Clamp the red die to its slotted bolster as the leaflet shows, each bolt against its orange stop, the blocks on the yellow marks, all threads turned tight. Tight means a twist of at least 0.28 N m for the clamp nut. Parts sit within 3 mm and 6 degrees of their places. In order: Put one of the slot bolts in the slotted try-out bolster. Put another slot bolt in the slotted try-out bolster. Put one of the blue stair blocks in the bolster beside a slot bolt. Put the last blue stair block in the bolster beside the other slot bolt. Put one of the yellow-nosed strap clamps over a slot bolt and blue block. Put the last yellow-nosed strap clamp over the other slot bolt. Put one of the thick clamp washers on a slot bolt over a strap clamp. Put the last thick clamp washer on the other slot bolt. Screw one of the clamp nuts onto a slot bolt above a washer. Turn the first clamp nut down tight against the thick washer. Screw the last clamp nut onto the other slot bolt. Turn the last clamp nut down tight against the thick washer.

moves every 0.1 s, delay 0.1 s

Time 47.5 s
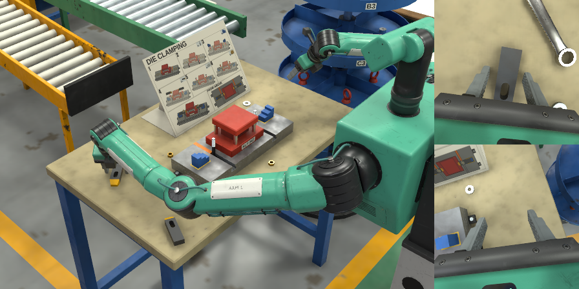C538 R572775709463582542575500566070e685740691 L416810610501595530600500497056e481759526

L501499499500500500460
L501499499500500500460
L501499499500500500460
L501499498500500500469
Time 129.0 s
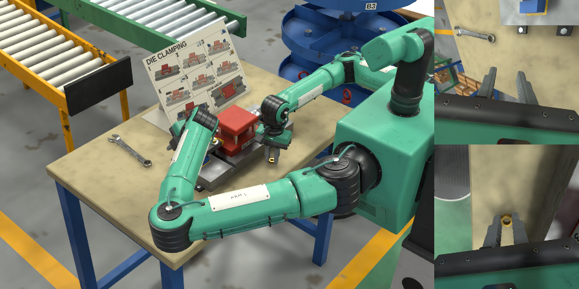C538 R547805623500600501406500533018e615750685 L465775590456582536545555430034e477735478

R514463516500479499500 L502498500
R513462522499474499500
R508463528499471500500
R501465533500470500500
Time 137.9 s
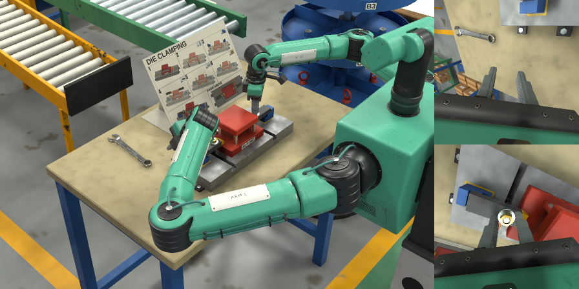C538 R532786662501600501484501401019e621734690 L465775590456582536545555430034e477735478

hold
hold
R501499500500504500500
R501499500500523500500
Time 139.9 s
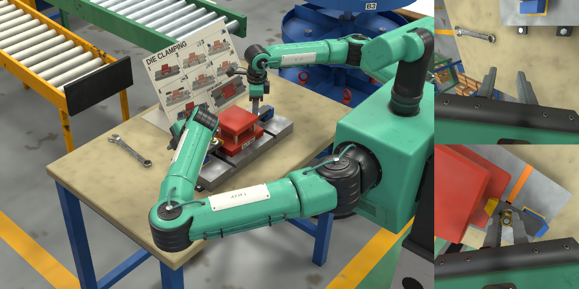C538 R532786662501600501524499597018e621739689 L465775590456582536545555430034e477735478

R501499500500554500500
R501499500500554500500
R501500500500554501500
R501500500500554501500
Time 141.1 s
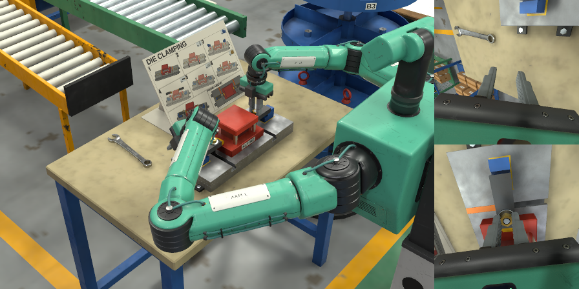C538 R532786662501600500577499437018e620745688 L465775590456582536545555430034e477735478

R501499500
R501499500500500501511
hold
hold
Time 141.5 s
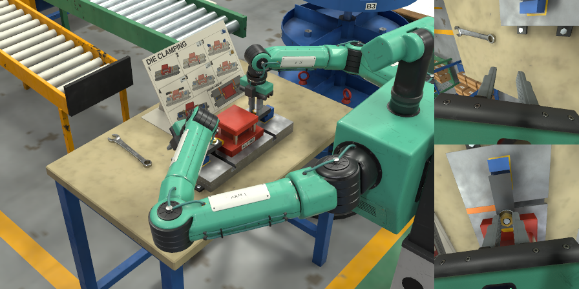C538 R532786662501600500577500436029e621746688 L465775590456582536545555430034e477735478

hold
R501500499501496500500
R501499499501477500500
R501499500500457500500
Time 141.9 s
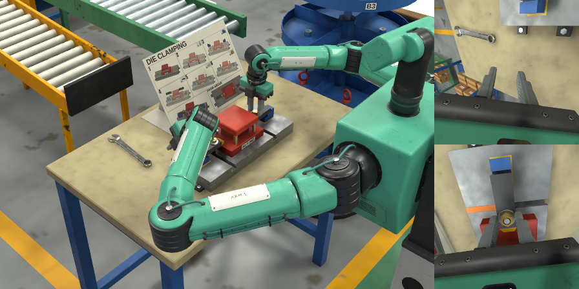C538 R532786662501600501590500457029e620745688 L465775590456582536545555430034e477735478

R502499500500447500500
R502499500500446500500
R501499500500446500500
R501499500500446500500
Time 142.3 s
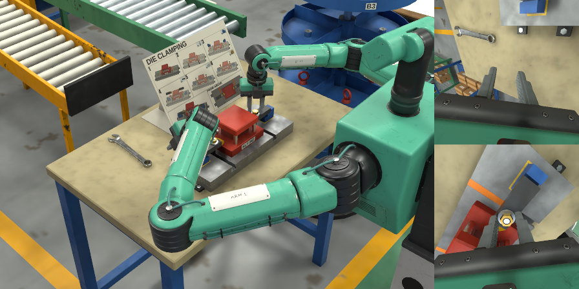C538 R532786662501600501596499527029e621743689 L465775590456582536545555430034e477735478

R501499499500446500500
R501499499500446500500
R501499500499446500500
R502499500499446500500
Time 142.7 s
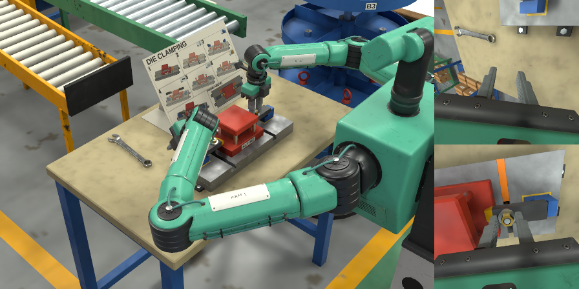C538 R532786662501600500537499593029e621741689 L465775590456582536545555430034e477735478

R502499500500446501500
R501499500500446501500
R501499500500446500500
R501500499500446500500
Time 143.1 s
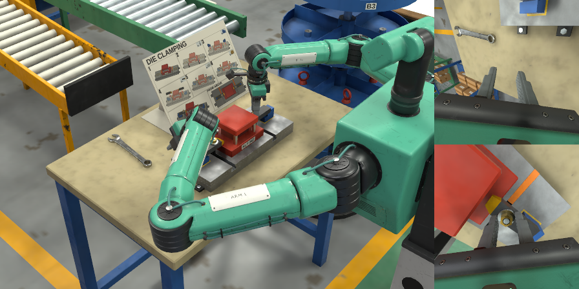C538 R532786662501600501457500590029e621739690 L465775590456582536545555430034e477735478

R501500499500446500500
R501499500500445500500e498494500
R501498500500445500500
R502499500500446500500
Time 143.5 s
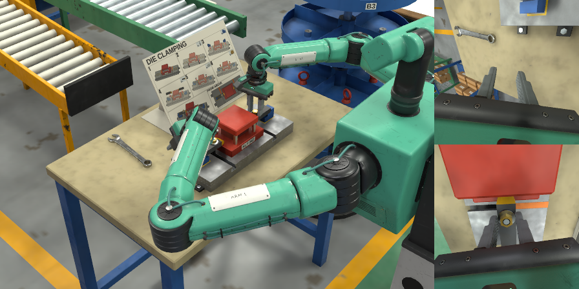C538 R532786662501600501408501538029e621737690 L465775590456582536545555430034e477735478

R502499499499446500500
R501499500499446500500
R501499500500446500500
R501499499500446500500
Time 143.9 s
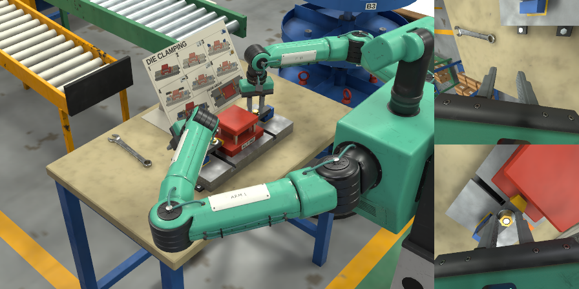C538 R532786662501600500409501459029e621736690 L465775590456582536545555430034e477735478

R501499499500445500500
R501499500500447500500
R501499500500453500500
R501499500500462500500
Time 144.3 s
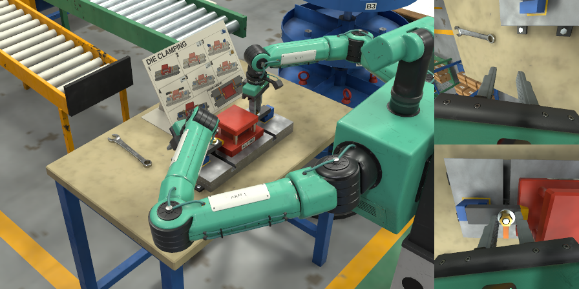C538 R532786662501600501471501404029e621734690 L465775590456582536545555430034e477735478

R502499500500477500500
hold
hold
R501500500500500501471
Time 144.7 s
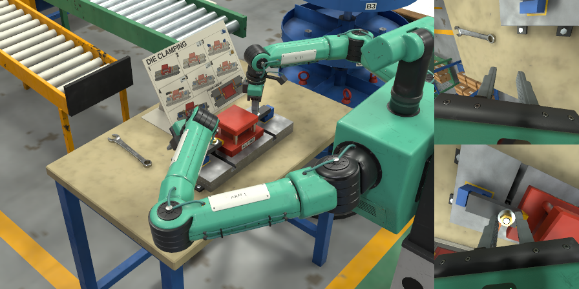C538 R532786662501600501484501401029e621734690 L465775590456582536545555430034e477735478

hold
R501499500500501500500
R501499499
R501499499500504500500
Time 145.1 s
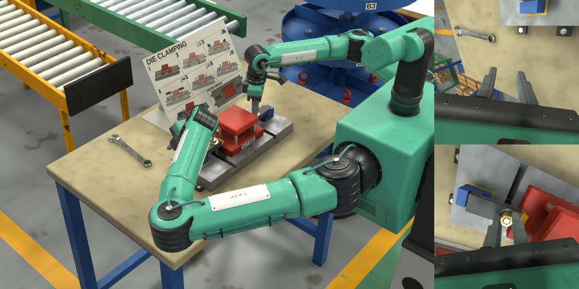C538 R532786662501600501483501401018e621734690 L465775590456582536545555430034e477735478

R501499499500522500500
R501499499500543500500
R502499500500553500500
R502499500500554500500e500500500
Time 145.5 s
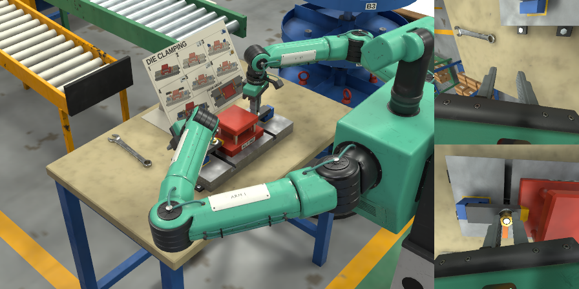C538 R532787662501600501427502431018e621735690 L465775590456582536545555430034e477735478

R501499499500554500500
R501499499500554500500
R501499499500555501500
R501499500500554501500
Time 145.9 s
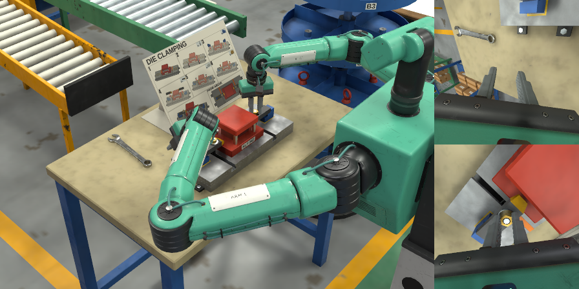C538 R532787662501600501400501497018e621736690 L465775590456582536545555430034e477735478

R501499500499554501500
R501499499500555501500
R501499499500554500500
R501499499500554500500
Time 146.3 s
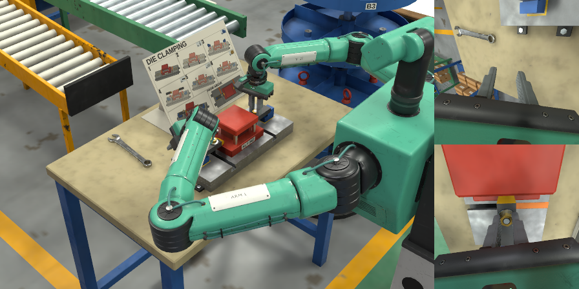C538 R532787662501600501430500571018e621737690 L465775590456582536545555430034e477735478

R501499499500554501500
R501499500500555501500
R501499500500555501500
R501499500500554500500
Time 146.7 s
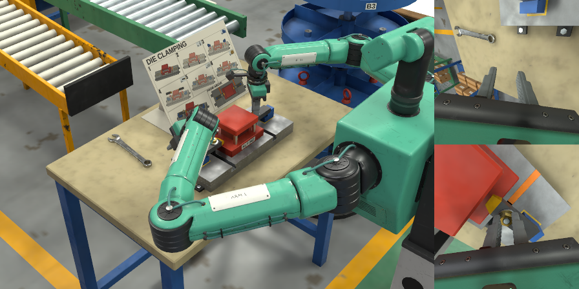C538 R532787662501600501514499599018e621739690 L465775590456582536545555430034e477735478

R500499500500554500500
R501499500500554500500
R501499500501555501500
R501499500501555501500
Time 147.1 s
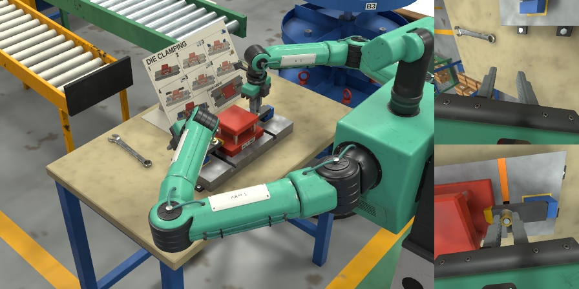C538 R532787662501600500576499565018e621741689 L465775590456582536545555430034e477735478

R501499500500554500500
R501499500500554500500
R501499500501554500500
R501499500501553500500
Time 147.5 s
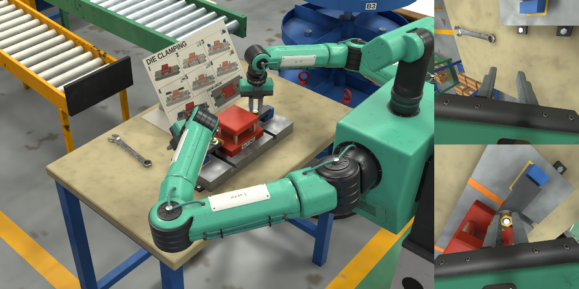C538 R532787662501600501599499488018e621744689 L465775590456582536545555430034e477735478

R501499500500548500500
R501499500500539500500
R501499500501522500500
hold
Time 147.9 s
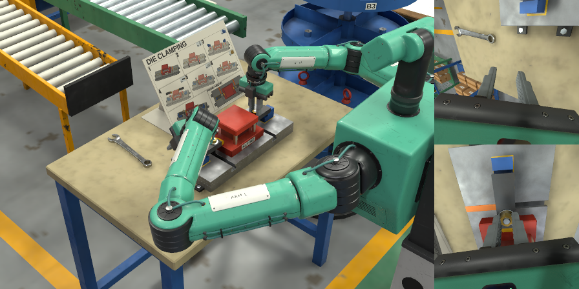C538 R532787662501600501577499437018e620746688 L465775590456582536545555430034e477735478

R502499500500501501500
hold
hold
R501499500500500500511
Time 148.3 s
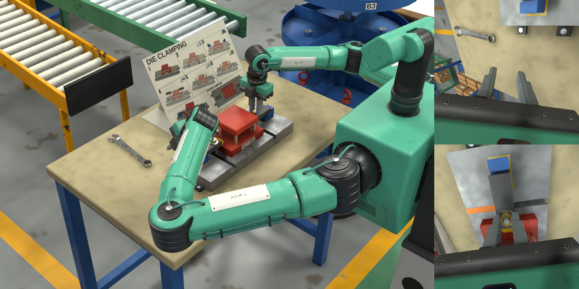C538 R532787662501600500577500437018e621746688 L465775590456582536545555430034e477735478

hold
hold
hold
R501499500501496500500
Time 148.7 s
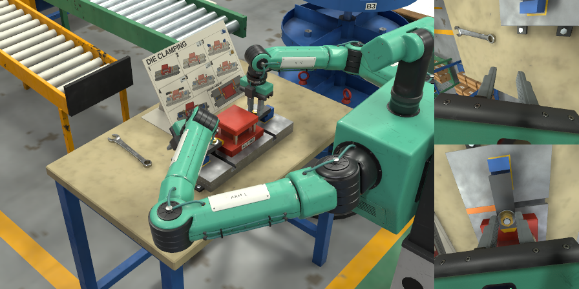C538 R532787662501600500577500436029e621746688 L465775590456582536545555430034e477735478

R501499500501477500500
R501499499500457500500
R502499499500448500500
R502499500500446500500
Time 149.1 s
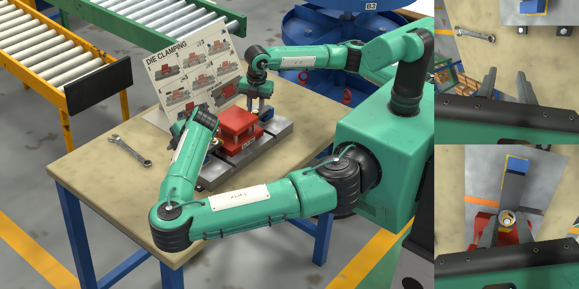C538 R532787662501600501599499485029e621744689 L465775590456582536545555430034e477735478

R501499500500445500500
R501499500500446500500
R501499500500446500500
R501499500500446500500
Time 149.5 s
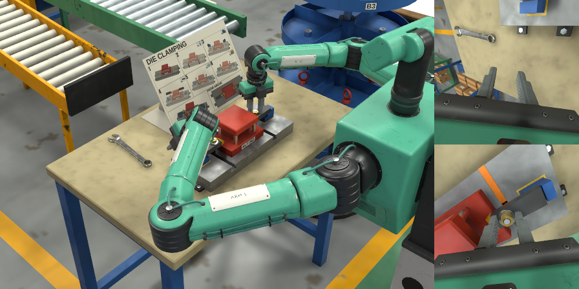C538 R532787662501600501578499563029e621742689 L465775590456582536545555430034e477735478

R502499499500445500500
R502499499499446500500
R501499500499446500500e500492501
R501499500500446501500
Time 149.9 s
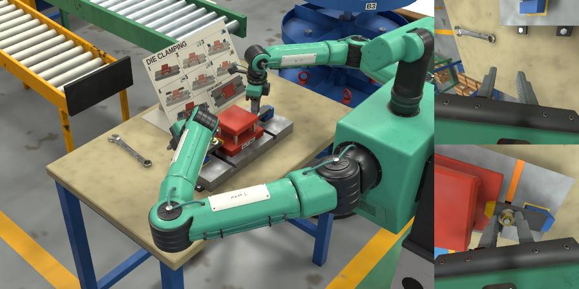C538 R532787662501600500506500600029e621739689 L465775590456582536545555430034e477735478

R501499500500446501500
R501499500500446500500
R501499500500445500500
R501499499500445500500
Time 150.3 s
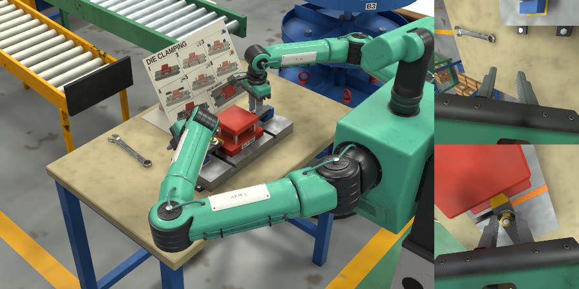C538 R532787662501600500424500565029e621737690 L465775590456582536545555430034e477735478

R502499499500446500500
R501499499500446500500
R501500500500446500500
R501500500499446500500
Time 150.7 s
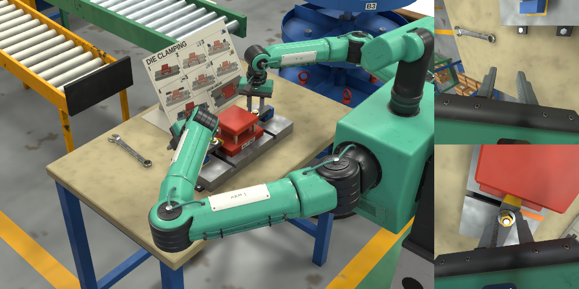C538 R532787662501600501400501499029e621736690 L465775590456582536545555430034e477735478

R502499500499446500500
R502499500500446500500
R501499500500446500500
R501499500500447500500
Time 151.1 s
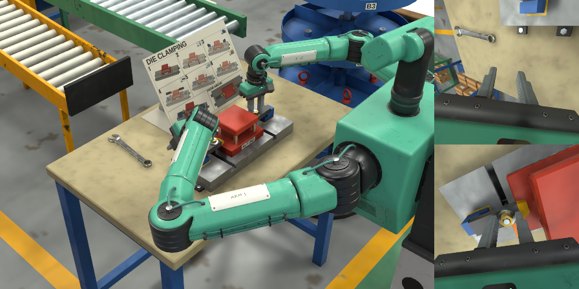C538 R532787662501600500433501426029e621735690 L465775590456582536545555430034e477735478

R501499500500452501500
R501499500500461501500
R501499499500478500500
R501499499500492500500
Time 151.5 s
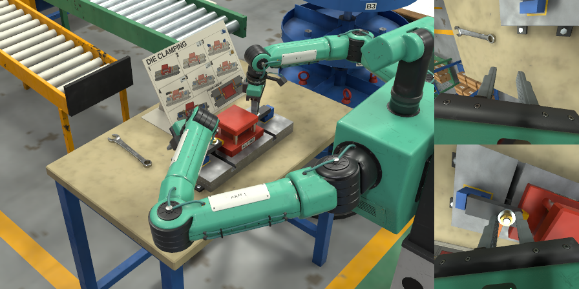C538 R532787662501600500483501401029e621734690 L465775590456582536545555430034e477735478

hold
R502499500500500500471
hold
hold
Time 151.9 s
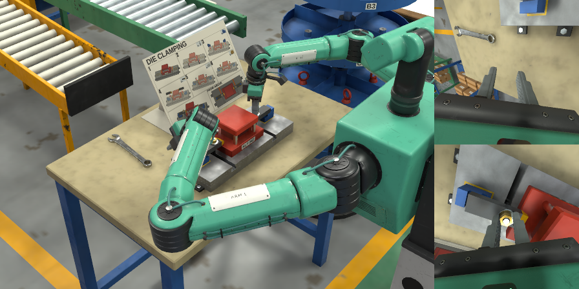C538 R532787662501600500484501401019e621734690 L465775590456582536545555430034e477735478

hold
R501499500500504500500
R501499500500522500500
R501499500500541500500
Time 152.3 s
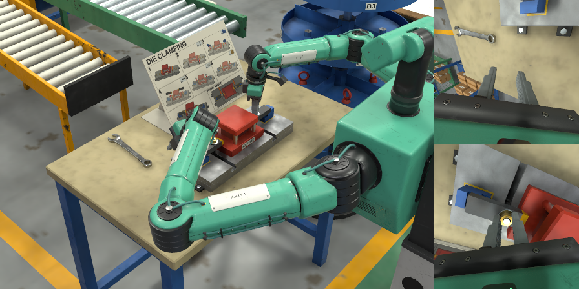C538 R532787662501600500462501407018e621735690 L465775590456582536545555430034e477735478

R501499500501549500500
R501499500500550500500
R501499500500551500500
R502499500500551500500e500500500
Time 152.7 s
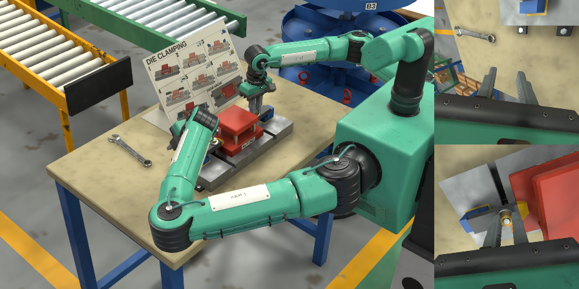C538 R532787662501600500408501460018e621736690 L465775590456582536545555430034e477735478

R502499499500551500500
R502499499500551500500
R501499499500551500500
R501499499500550500500
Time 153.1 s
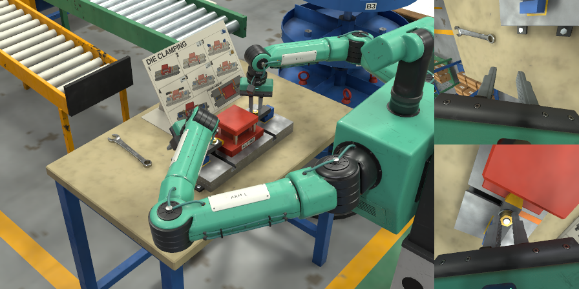C538 R532787662501600501403501526018e621736690 L465775590456582536545555430034e477735478

R501499500500551500500
R501499500500551500500
R501499500500551500500
R501499500500551500500
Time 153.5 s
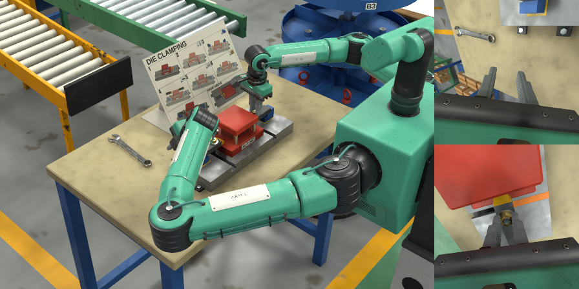C538 R532787662501600501457500590018e621738690 L465775590456582536545555430034e477735478

R501499500500551501500
R501499500500551501500
R500499500499551500500
R500499500499551500500
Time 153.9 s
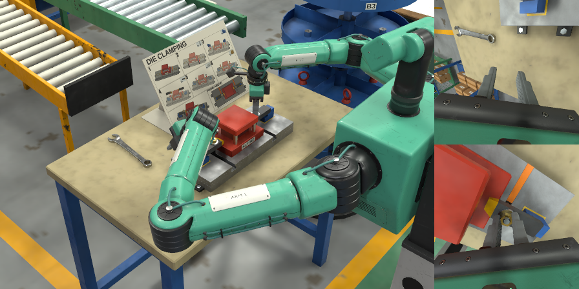C538 R532787662501600501533499594018e621740689 L465775590456582536545555430034e477735478

R500499500500551501500
R500499500500551501500
R500499500500552500500
R501499501500552500500
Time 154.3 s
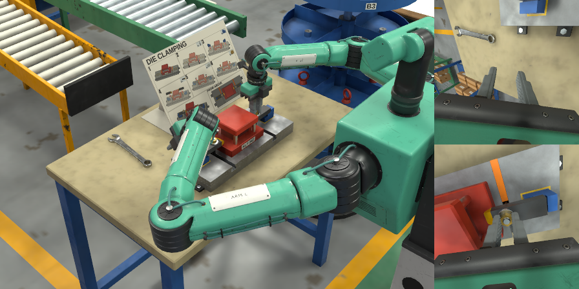C538 R532787662501600500584499554018e621742689 L465775590456582536545555430034e477735478

R501499501501552500500
R501499501501551500500
R501499500500546500500
R501499500500538500500
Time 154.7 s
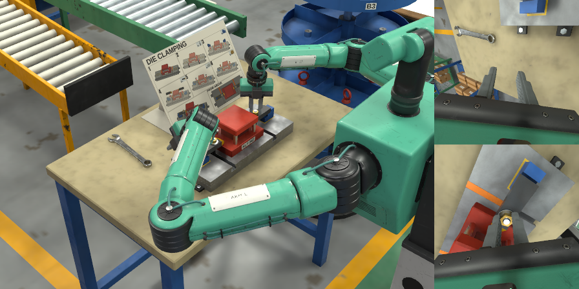C538 R532787662501600501599499484019e621744689 L465775590456582536545555430034e477735478

R501499500500523500500
hold
hold
hold
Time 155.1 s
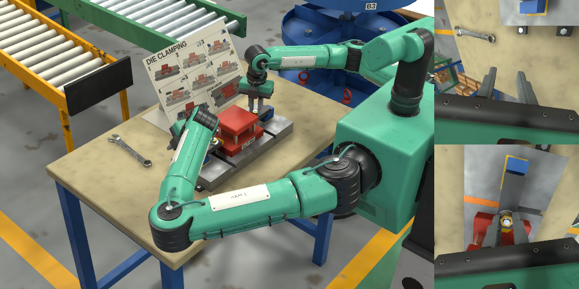C538 R532787662501600501594499466019e621744689 L465775590456582536545555430034e477735478

R500499500500502501515
hold
R501499500500501500500
hold
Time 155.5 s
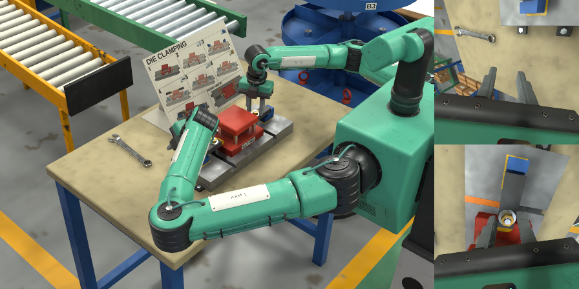C538 R532787662501600501594499465034e621744688 L465775590456582536545555430034e477735478

R502497499
R502494499
R503487502501499501500
R507479506502497501500
R514475514504492503500
